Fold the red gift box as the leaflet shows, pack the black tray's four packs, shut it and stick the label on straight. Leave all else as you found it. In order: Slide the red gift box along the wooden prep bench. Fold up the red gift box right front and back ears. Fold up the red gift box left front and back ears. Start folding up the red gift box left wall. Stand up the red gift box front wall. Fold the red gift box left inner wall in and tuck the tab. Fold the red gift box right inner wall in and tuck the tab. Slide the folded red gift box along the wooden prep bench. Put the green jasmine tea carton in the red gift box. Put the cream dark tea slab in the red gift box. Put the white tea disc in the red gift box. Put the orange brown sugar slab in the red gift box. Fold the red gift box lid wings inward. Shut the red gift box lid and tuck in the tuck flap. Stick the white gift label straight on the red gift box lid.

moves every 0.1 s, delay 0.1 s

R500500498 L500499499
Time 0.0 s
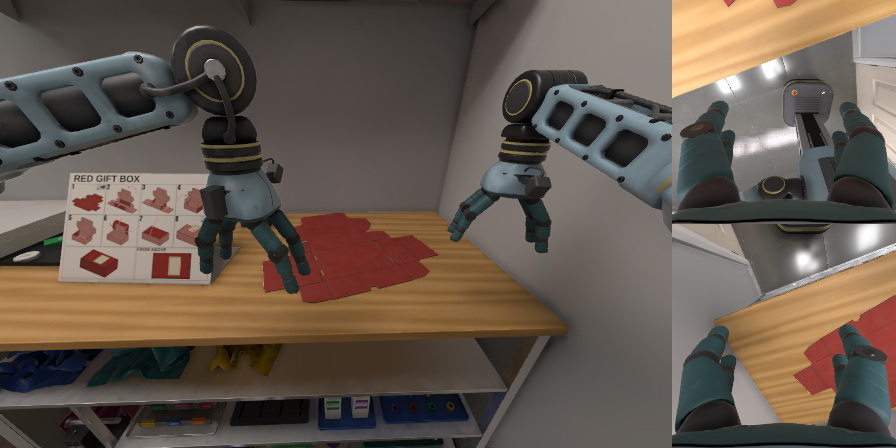C526 R573548342500600500404500528112t519434631i519566631m481566631r481434631e571524271 L472546314500600500596500472112t519566631i519434631m481434631r481566631e407515281 E517525

R500498498e499500501 L500498499
R500494498e500495501 L500493499e501493501
R500487498e500488501 L501487498e501487501
R501479498e499481501 L501479498e501479501
R501472498e495478503 L501472498e502474501
R500466498e486483509 L500466499e503470500
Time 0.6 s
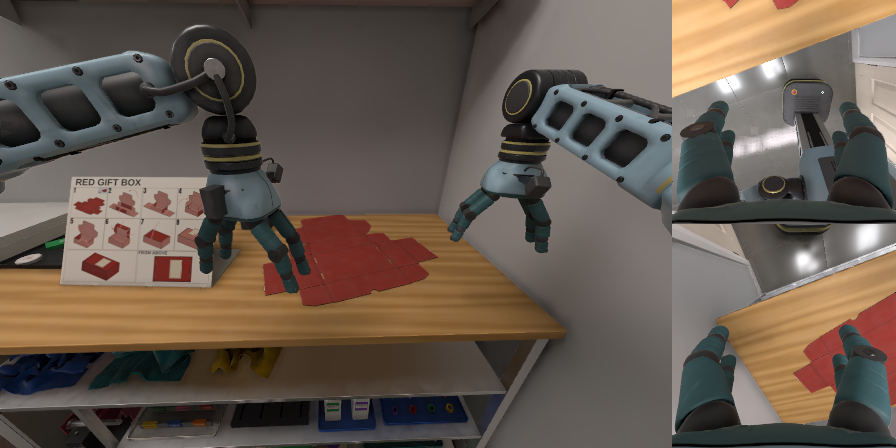C526 R573548342500600500404500528112t519434631i519566631m481566631r481434631e571524271 L472546314500600500596500472112t519566631i519434631m481434631r481566631e407515281 E517525

R500466498e487482508 L500466499e503470500
R500468498e491479506 L500467499e502470500
R501471498e497474502 L500469499e501471501
R501472497e501471500 L501470498e501471501
R500472497e501471499 L501472498e501472501
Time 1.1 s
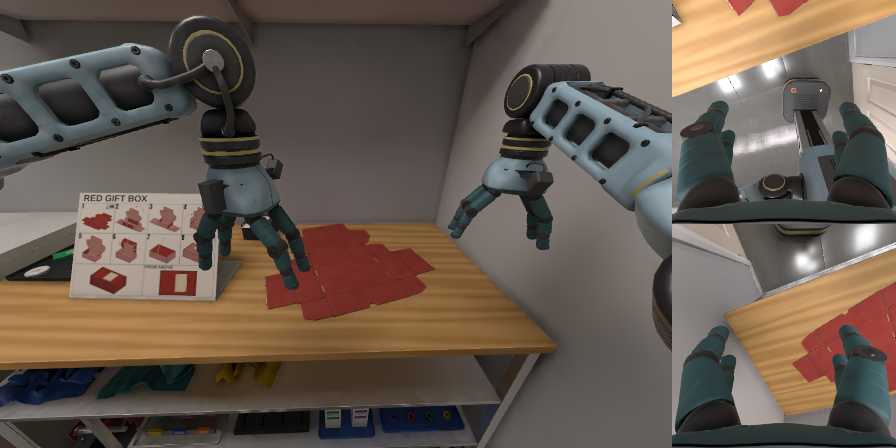C526 R573546342500600500404500528112t519434631i519566631m481566631r481434631e567526274 L472544314500600500596500472112t519566631i519434631m481434631r481566631e408515281 E517525

R500471497e499474501 L501471498e501472501
R500472498e500473500 L500472499e501472501
R500471498e499473501 L500470499e501471501
R501471498e500472500 L500470499e501471500
R501471498e500472500 L501470499e501471500
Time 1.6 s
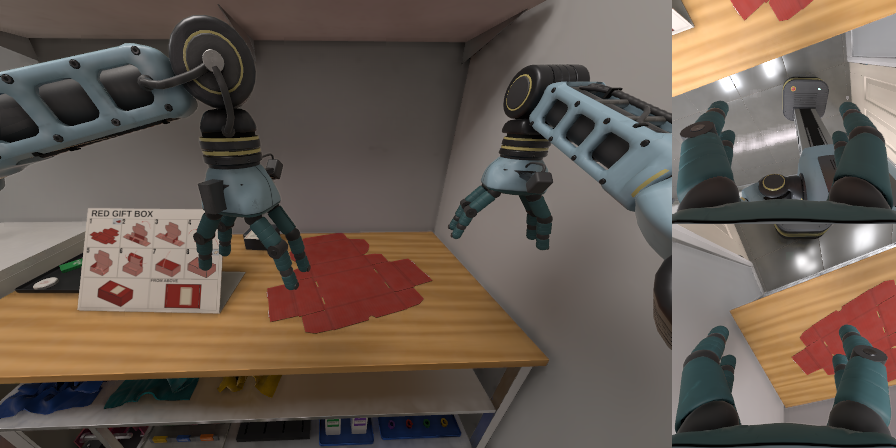C526 R573546342500600500404500528112t519434631i519566631m481566631r481434631e567525274 L472544314500600500596500472112t519566631i519434631m481434631r481566631e408514281 E517525

R500473497e505469498 L501472498e501471501
R500477497e512465493 L501477498e500473501
R501483497e513469493 L500483498e499479501
hold
hold
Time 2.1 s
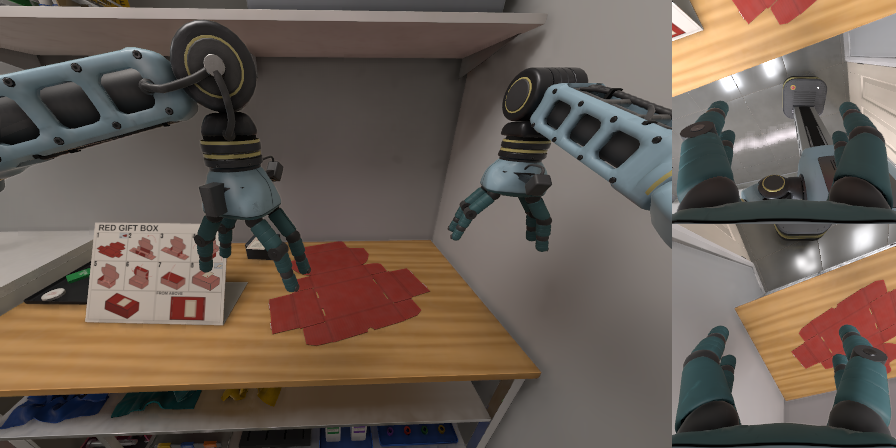C526 R573547342500600500404500528112t519434631i519566631m481566631r481434631e570523272 L472545314500600500596500472112t519566631i519434631m481434631r481566631e408514281 E517525

R500499498
hold
hold
hold
B501500501
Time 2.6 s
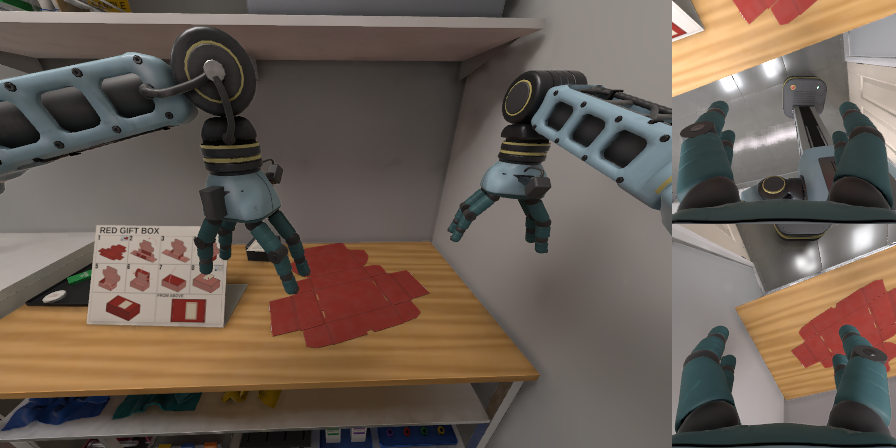C526 R573548342500600500404500528112t519434631i519566631m481566631r481434631e571524271 L472546314500600500596500472112t519566631i519434631m481434631r481566631e407515281 E517525

L501499499 B506503507
B516508519
B527514533
B537519544
B543522552
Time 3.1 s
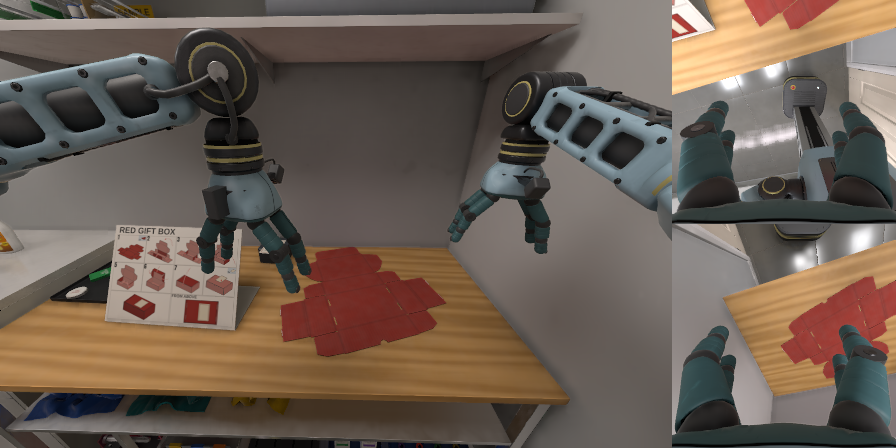C525 R573548342500600501404500528112t519434631i519566631m481566631r481434631e571524270 L472546315500600500596500472112t519566631i519434631m481434631r481566631e408515283 E517525

B546524556
B546524556
B543523552
B537520545
B529515535
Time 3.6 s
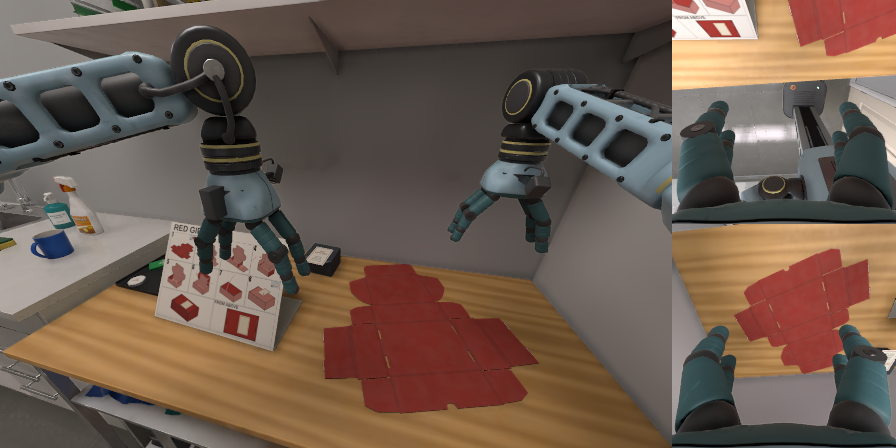C526 R573548342500600500404500528112t519434631i519566631m481566631r481434631e572524267 L472546313500600500596500472112t519566631i519434631m481434631r481566631e409515280 E517525

B519509523
B508504510
hold
hold
hold
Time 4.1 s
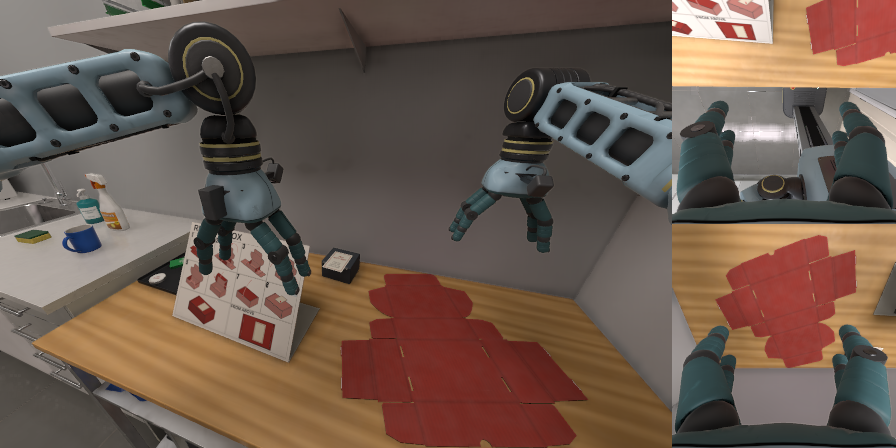C526 R573548341500600500404500528112t519434631i519566631m481566631r481434631e571523271 L473546313500600500596500472112t519566631i519434631m481434631r481566631e407515281 E517525

hold
hold
hold
hold
hold
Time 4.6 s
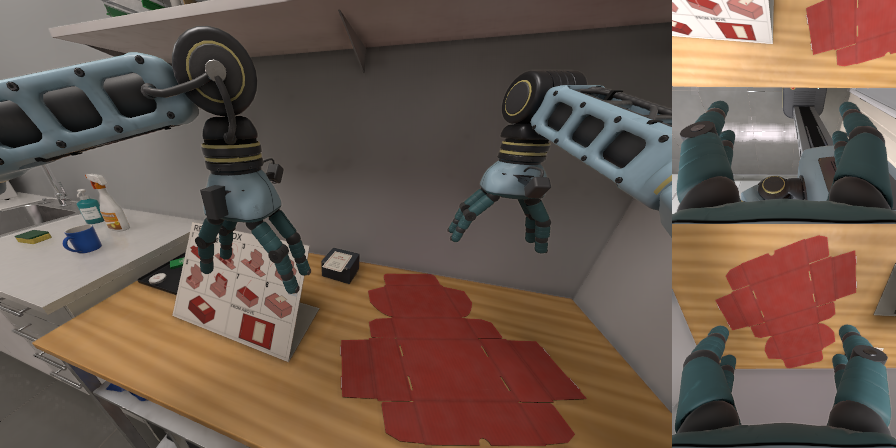C526 R573548342500600500404500528112t519434631i519566631m481566631r481434631e571524271 L472546314500600500596500472112t519566631i519434631m481434631r481566631e408515281 E517525

hold
hold
hold
E496508
E485532
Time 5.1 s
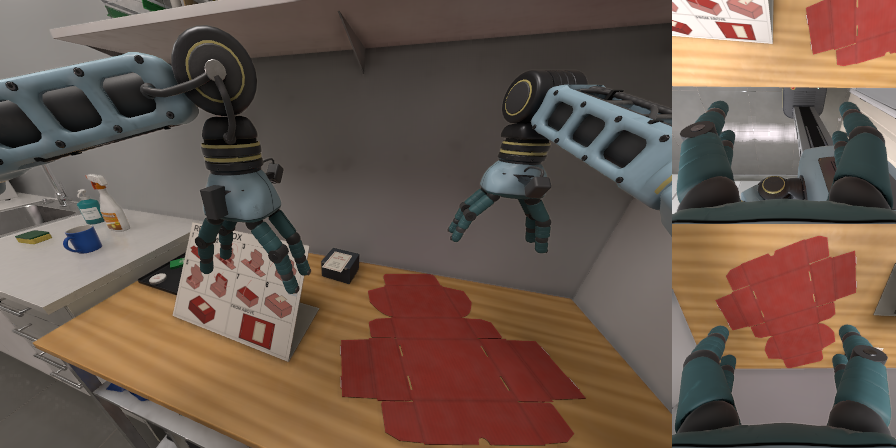C526 R573548342500600500404500528112t519434631i519566631m481566631r481434631e571524271 L472546314500600500596500472112t519566631i519434631m481434631r481566631e407515281 E517525

E470565
E456595
E448611
E449608
E459587
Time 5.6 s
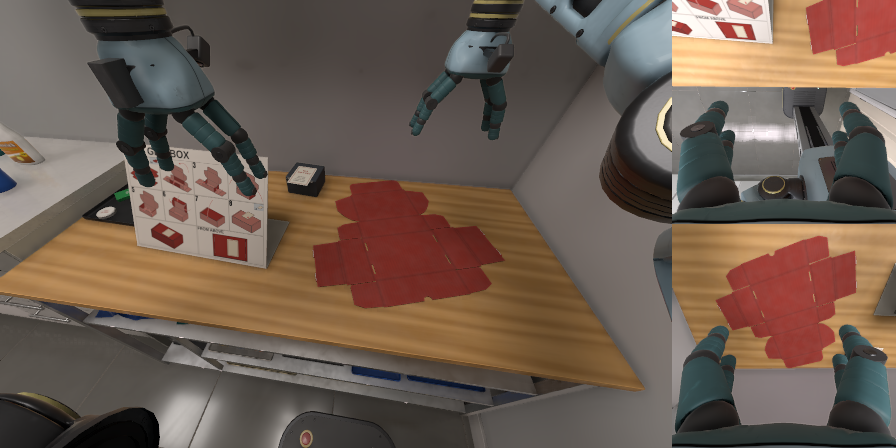C549 R550539357500600500400500509112t519434631i519566631m481566631r481434631e561515287 L456537311500600500600500491112t519566631i519434631m481434631r481566631e399506266 E506549

E475553
hold
hold
hold
hold
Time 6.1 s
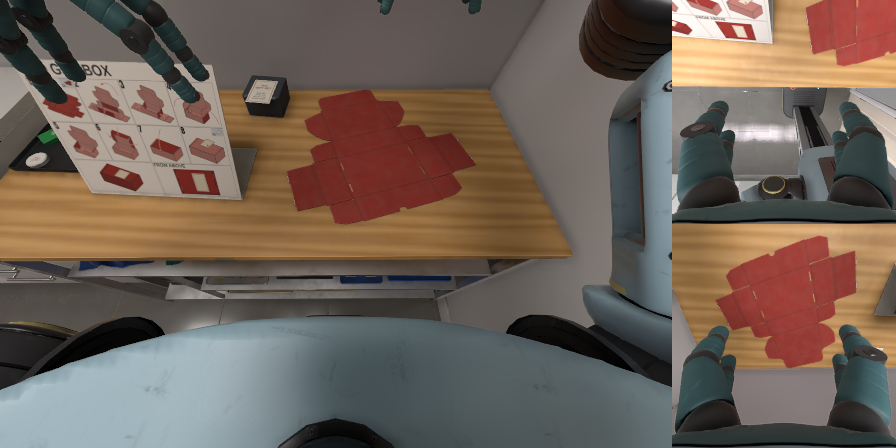C563 R535535365500600500400500498112t519434631i519566631m481566631r481434631e554511298 L448533309500600500600500502112t519566631i519434631m481434631r481566631e395502258 E500563

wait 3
Lt500506498i500494498m500494498r500505498
Lt500515492i500485492m500485492r500515492
Lt500523486i500477486m500477486r500524486
Lt500522484i500477484m500477484r500523484
Lr500516488
hold
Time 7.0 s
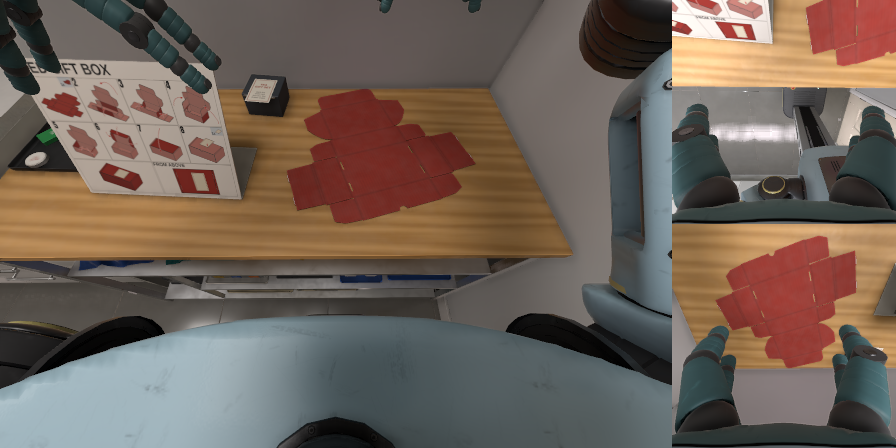C563 R535535365500600500400500498112t519434631i519566631m481566631r481434631e554511298 L448533309500600500600500502112t519588618i519414620m481414620r481587620e395502258 E500563

hold
hold
hold
Rt500494497i500506497m500506497r500494497
Rt500484492i500516492m500516492r500484492
Rt500477486i500524486m500524486r500476486
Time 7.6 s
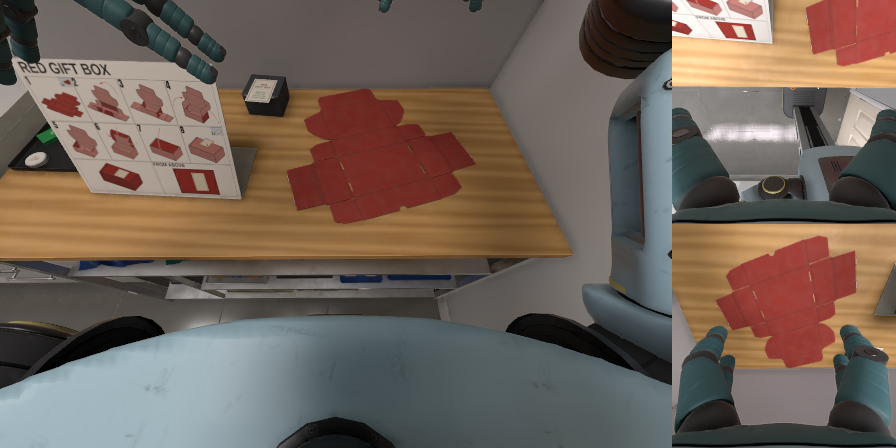C563 R535535365500600500400500498112t519433631i519567631m481567631r481433631e554511298 L448533309500600500600500502112t519594613i519406613m481406613r481594613e395502258 E500563

Rt500478485i500523484m500523484r500477484
Rt500486489
hold
hold
hold
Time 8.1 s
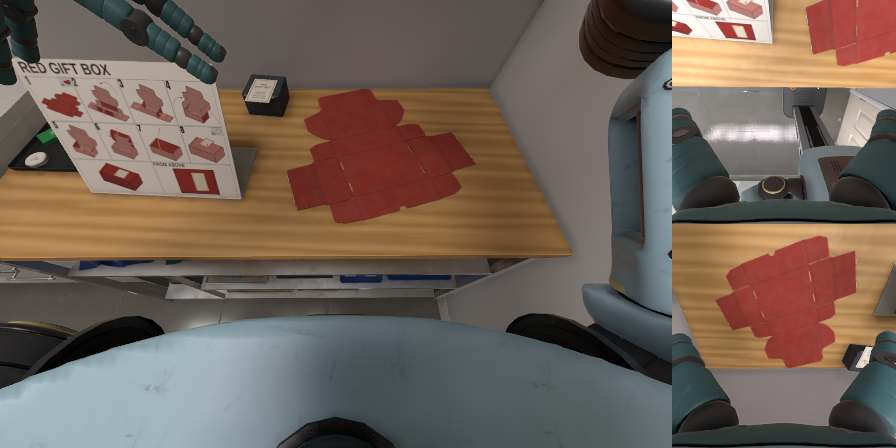C563 R535535365500600500400500498112t519405613i519593614m481593614r481407614e554511298 L448533309500600500600500502112t519594613i519406613m481406613r481594613e395502258 E500563

hold
R501503499
R502509503501499502500
R502519509501498504500
R503531516502497506500
R503542522503496509500
R501553526504496511500
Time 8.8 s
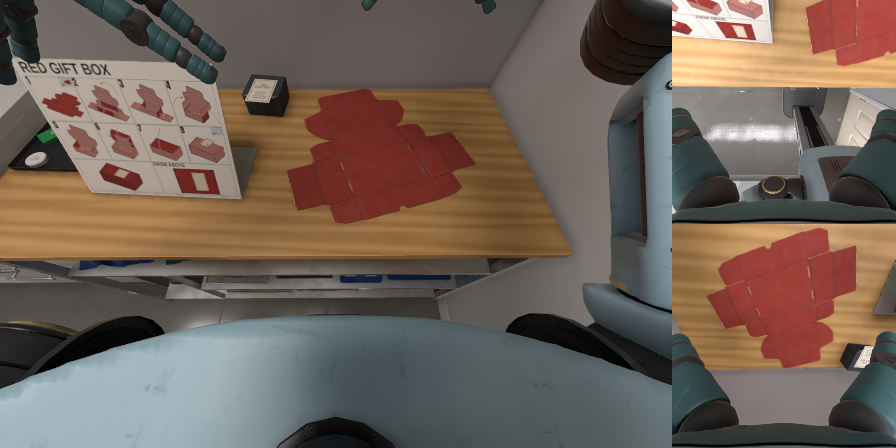C563 R535542370496600501400496496112t519405613i519593614m481593614r481407614e557512299 L448533309500600500600500502112t519594613i519406613m481406613r481594613e395502258 E500563

R499561528506495514500
R497567529508495517500e535533512
R495570529511496520500e542539510
R493569529515497523500e547544507
R493563528519499526500e551547501
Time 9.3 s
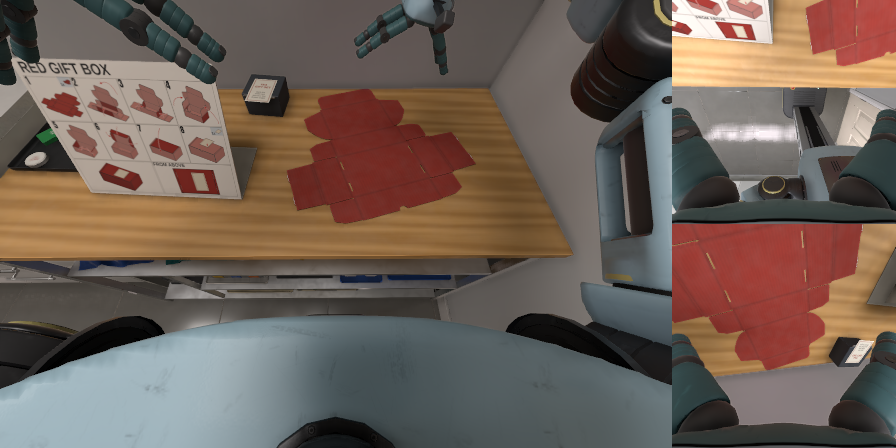C563 R534566381476597507403477488112t519405613i519593614m481593614r481407614e569523304 L448533309500600500600500502112t519594613i519406613m481406613r481594613e395502258 E500563

R495553527524501528500e555550494
R500538525529505529500e559552485
R510519523535509529500e561552477 Le501499501
R523497520540513528500e561550467
R539473516546517526500e559547458
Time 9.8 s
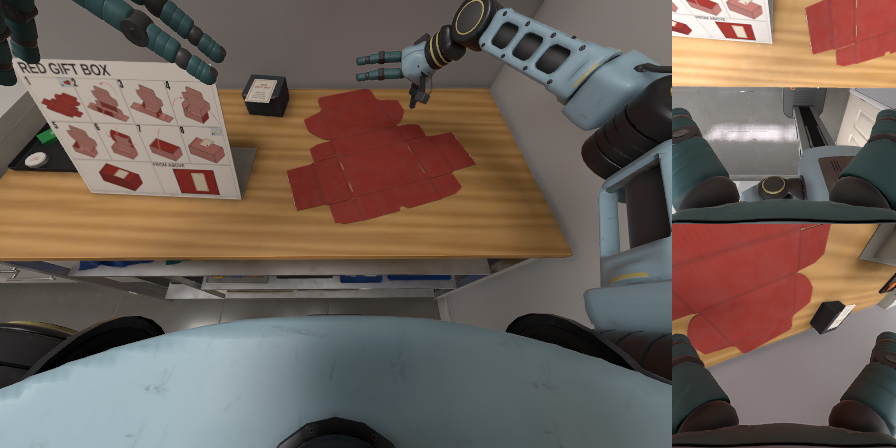C563 R531587394441569542419446476112t519405613i519593614m481593614r481407614e591543301 L448533309500600500600500502112t519594613i519406613m481406613r481594613e395502258 E500563

R550447512554518518500e552539454
R546426511560516507500e536525464
R529417510561511495500e517511481
R509417509557506489500
R494422504552500486500e494494507
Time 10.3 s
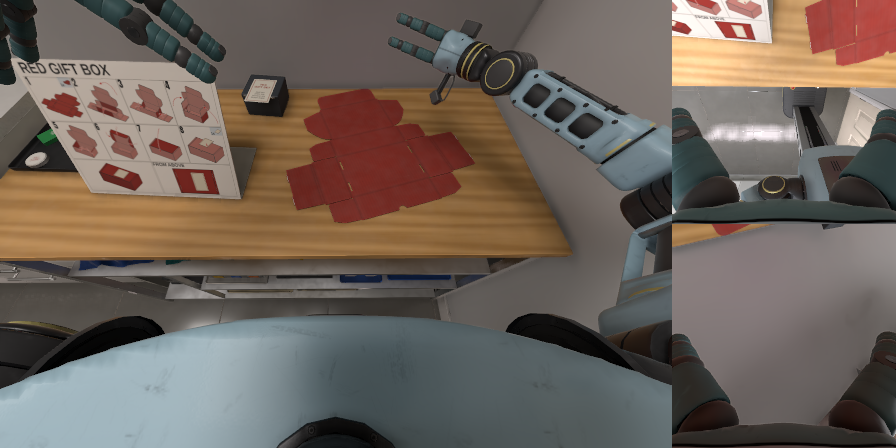C563 R547565402445514583422457455112t519405613i519593614m481593614r481407614e610556287 L448533309500600500600500502112t519594613i519406613m481406613r481594613e395502258 E500563

R485427494548493486500e492490510
R479436480544485485500e493492508
R477451465539478485500e496494505
R476472454531472482500e499495502
R476496448523468477500e501496499
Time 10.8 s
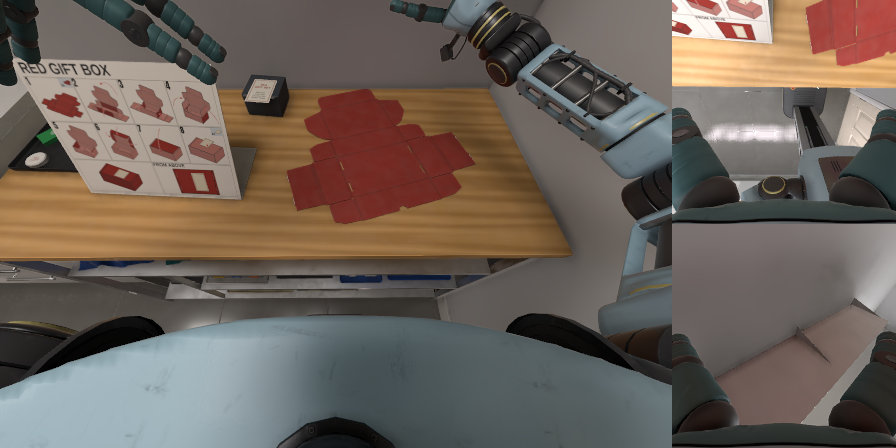C563 R541534396432468566427515433112t519405613i519593614m481593614r481407614e609554289 L448533309500600500600500502112t519594613i519406613m481406613r481594613e395502258 E500563

R480519447514466471500e501495499
R487540449505467466500e501496499
R498558453496470461500e501496499
R511569459489475457500e501494499
R526574465484481455500e500495501
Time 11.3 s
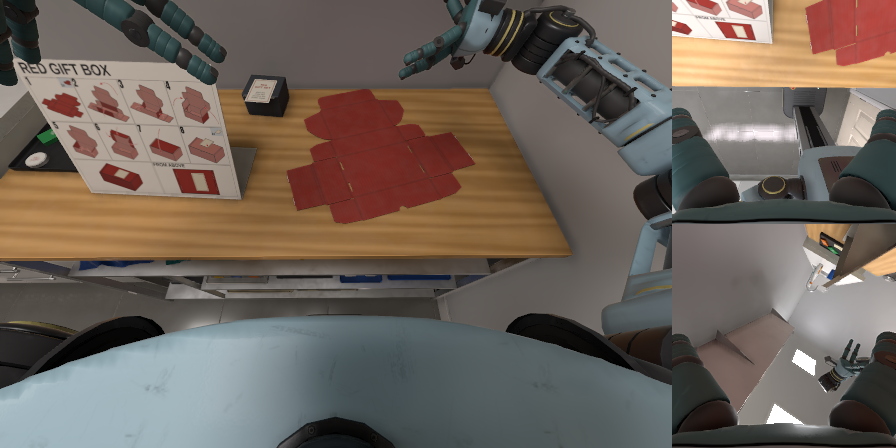C563 R535547374403498524477546414112t519405613i519593614m481593614r481407614e610552288 L448533309500600500600500502112t519594613i519406613m481406613r481594613e395502258 E500563

R539574471480487454500e500495499
R550569475478493454500e499496501
R557562478478498456500e500495500
R561553481478503458500e499497500
R561543483480506461500e499498501
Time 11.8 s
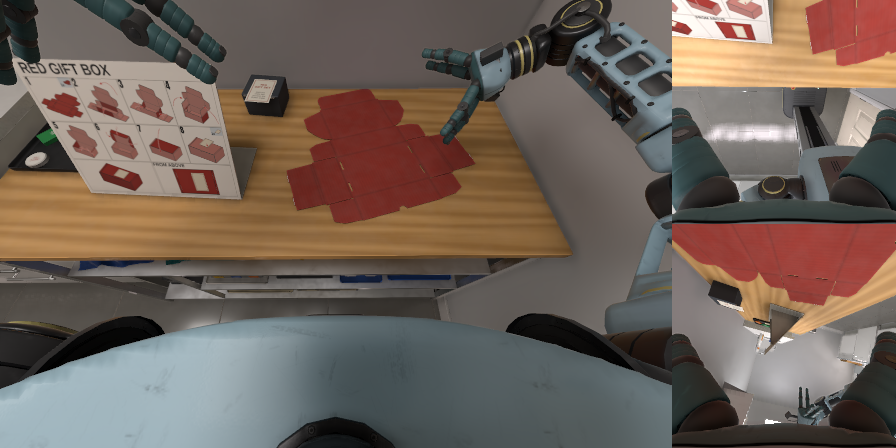C563 R553577363419559502514522403112t519405613i519593614m481593614r481407614e611550286 L448533309500600500600500502112t519594613i519406613m481406613r481594613e395502258 E500563

R559533485482508464500e499497500
R554525486484509469500e499496501
R547518487487509473500e499496502
R539512489489508478500e498498502
R529507492492507483500
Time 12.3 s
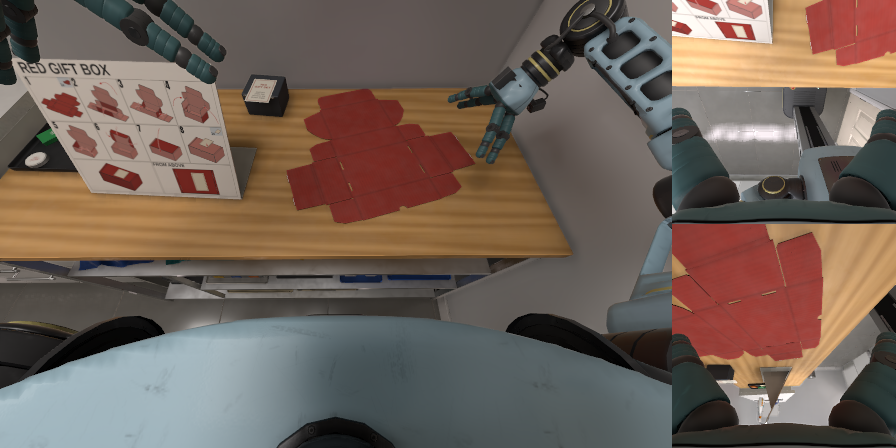C563 R574590358450586493507496400112t519405613i519593614m481593614r481407614e612549286 L448533309500600500600500502112t519594613i519406613m481406613r481594613e395502258 E500563

R519504494495505489500
R510501497
R504500498499501497500
hold
hold
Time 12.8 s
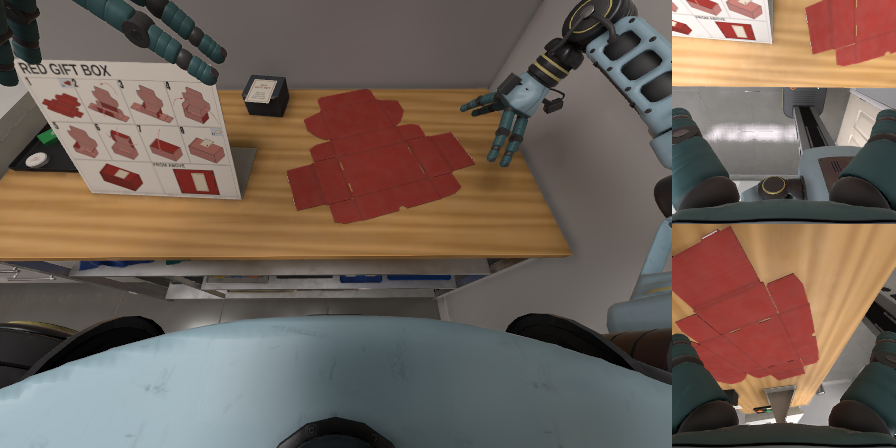C563 R583593356464592489499488401112t519405613i519593614m481593614r481407614e612549286 L448533309500600500600500502112t519594613i519406613m481406613r481594613e395502258 E500563

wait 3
R499499498
hold
hold
R500499498
hold
hold
R499515499t500504503i500496503m500496503r500504503 L508520511498486499500t500496503i500504503m500504503r500496503e503506516
R499530499t500514509i500487509m500487509r500513509 L517540523496472498500t500487508i500513508m500513508r500487508
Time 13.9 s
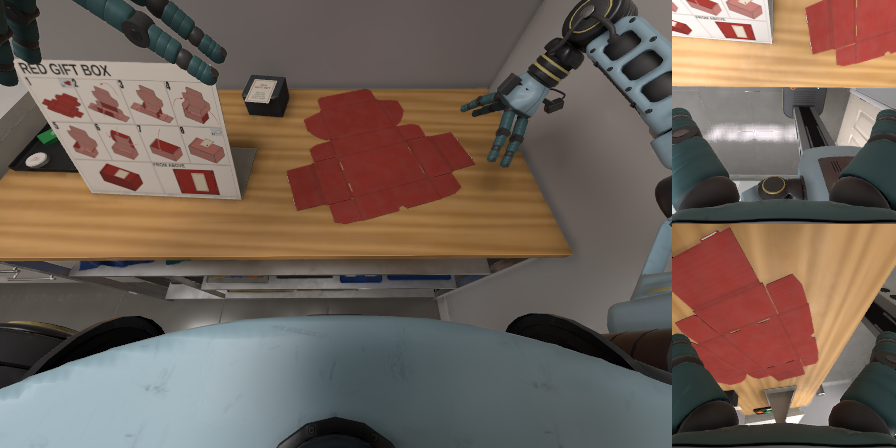C563 R583593355464593489499488401112t519405613i519593614m481593614r481407614e612549286 L448533309500600500600500502112t519594613i519406613m481406613r481594613e395502258 E500563

R499536499i500487509m500487509r500513509 L524555533494462497500t500487509
R500531500t500512507i500488508m500488508r500512508 L526560537494458497500t500487508i500511506m500511506r500489506
R500519499t500511507i500490506m500490506r500510506 L526561536494457496500t500488507i500511507m500511507r500489507e516511536
Rt500513508i500492505m500492505r500508505 L526561535495457496500t500487508i500512508m500512508r500488508e517513537
Rt500512507i500485507m500485507r500515507 L526561535495457496500t500489506i500512508m500512508r500488508e520514536
